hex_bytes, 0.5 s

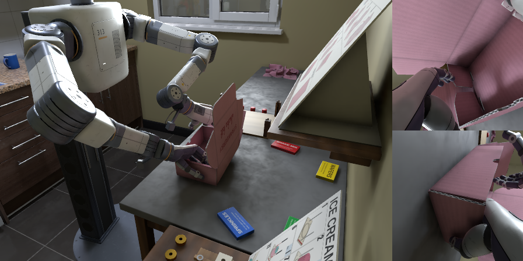R 6 569 755, 69 63 -35, 43 4 90, 6, tips 14 38 124, 21 59 125, 4 58 125, -13 58 121, -27 57 109. L 33 510 965, 18 82 55, -96 3 27, 96, tips 15 20 119, 18 -111 121, 6 -115 121, -13 -115 117, -28 -112 97. Base. Camera 602, -1 47 88, 100 2 0

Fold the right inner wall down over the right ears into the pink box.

7FF7FE7FA800800800FEB7F67F380980280980E8077F48018008008008057F380288680893780080080000080080080081D7E97F47F38027F7800800800800800800800800800
